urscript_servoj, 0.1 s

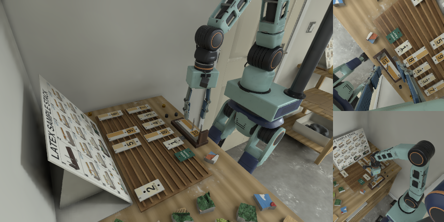R joints -4 12 -2 128 1 40 -68, 393 14 132, 1 0 -100, 93 -37 1, 55. Torso joints 398. Base. Camera 832 460 533, -47 -69 -55, -85 52 7
servoj([-0.0756, 0.2162, -0.0429, 2.2256, 0.0209, 0.6930, -1.1786])
rq_move(153)
set_torso([0.398])
set_base([0.000, 0.000, 0.0000])

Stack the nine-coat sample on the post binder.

servoj([-0.0545, 0.2743, -0.0804, 2.1388, 0.0379, 0.7209, -1.0904])
